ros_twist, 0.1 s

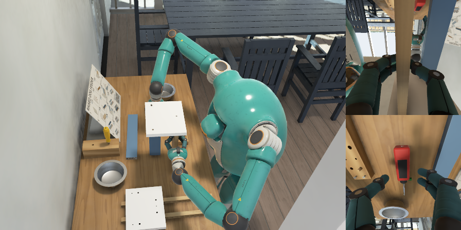R 338 -349 98, -3 -17 -98, 98 -17 0, 62, tips 0 -40 146, 12 38 147, -12 39 147. L 312 -37 232, -19 -98 -2, 98 -19 3, 11, tips 0 14 145, 12 -14 146, -12 -13 146. Base. Camera 619 884 1283, -22 -70 -68, -96 27 4

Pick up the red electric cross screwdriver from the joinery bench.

right_twist: {linear: {x: 0.000, y: 0.000, z: 0.000}, angular: {x: 0.00, y: 0.00, z: 0.00}}
right_gripper: {position: 0.062}
right_thumb: {thumb_x: 0.000, thumb_y: 0.000, thumb_z: 0.000}
right_index: {index_x: 0.000, index_y: 0.000, index_z: 0.000}
right_middle: {middle_x: 0.000, middle_y: 0.000, middle_z: 0.000}
left_twist: {linear: {x: 0.000, y: 0.000, z: 0.000}, angular: {x: 0.00, y: 0.00, z: 0.00}}
left_gripper: {position: 0.000}
left_thumb: {thumb_x: 0.000, thumb_y: 0.000, thumb_z: 0.000}
left_index: {index_x: 0.000, index_y: 0.000, index_z: 0.000}
left_middle: {middle_x: 0.000, middle_y: 0.000, middle_z: 0.000}
cmd_vel: {linear: {x: 0.000, y: 0.000}, angular: {z: 0.00}}
